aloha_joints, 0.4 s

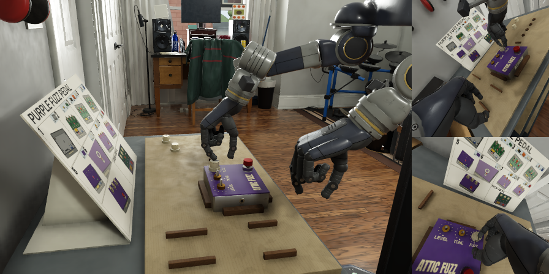R joints 16 75 -79 91 49 -96 87, 506 -16 101, -16 13 -98, 94 -29 -19, 14, tips 15 26 124, 16 65 124, 6 43 74, -10 41 66, -21 39 60. L joints 83 68 -80 128 67 -73 16, 397 226 131, 3 -1 -100, -91 42 -3, 16, tips 15 -25 124, 15 -69 126, 6 -43 74, -10 -40 66, -21 -39 59. Torso joints 480. Base. Camera 669 680 405, -17 -93 -34, -99 17 1
[1.442, 1.191, -1.403, 2.235, 1.168, -1.281, 0.286, 0.17, 0.015, -0.025, 0.124, 0.015, -0.069, 0.126, 0.006, -0.043, 0.074, -0.010, -0.040, 0.066, -0.021, -0.039, 0.059, 0.286, 1.317, -1.373, 1.587, 0.858, -1.672, 1.513, 0.14, 0.015, 0.026, 0.124, 0.016, 0.065, 0.124, 0.006, 0.043, 0.074, -0.010, 0.041, 0.066, -0.021, 0.039, 0.060, 0.480, 0.000, 0.000, 0.000]

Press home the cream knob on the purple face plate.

[1.437, 1.193, -1.400, 2.229, 1.171, -1.281, 0.285, 0.17, 0.015, -0.025, 0.124, 0.015, -0.069, 0.125, 0.006, -0.044, 0.073, -0.010, -0.041, 0.066, -0.021, -0.039, 0.059, 0.284, 1.287, -1.396, 1.571, 0.843, -1.648, 1.509, 0.17, 0.015, 0.026, 0.124, 0.014, 0.070, 0.126, 0.006, 0.043, 0.074, -0.010, 0.041, 0.065, -0.021, 0.039, 0.060, 0.479, 0.000, 0.000, 0.000]
